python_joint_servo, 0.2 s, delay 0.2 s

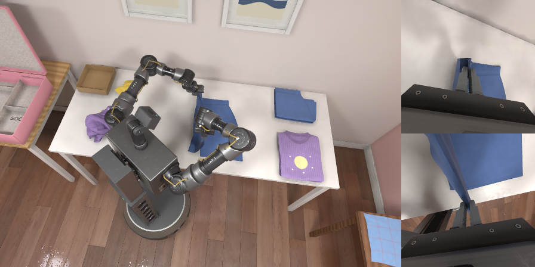R joints 130 21 -101 129 -68 31 -16, 382 -125 1029, 0 0 -100, 59 -81 0, 9. L joints 102 23 -102 94 -75 -21 16, 662 182 924, 54 6 -84, 51 -82 27, 5. Torso joints 644. Base. Camera -173 -566 2344, 37 31 -88, 70 -71 4
right.servo_j([2.277, 0.361, -1.768, 2.246, -1.189, 0.547, -0.275])
right.gripper.move(0.009)
left.servo_j([1.784, 0.404, -1.777, 1.643, -1.301, -0.366, 0.280])
left.gripper.move(0.005)
torso.move(0.644)
base.move(0.000, 0.000, 0.000)

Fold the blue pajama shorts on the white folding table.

right.servo_j([2.288, 0.366, -1.715, 2.347, -1.160, 0.556, -0.152])
right.gripper.move(0.006)
left.servo_j([1.793, 0.428, -1.768, 1.779, -1.356, -0.390, 0.396])
left.gripper.move(0.004)
base.move(0.027, 0.000, 0.000)
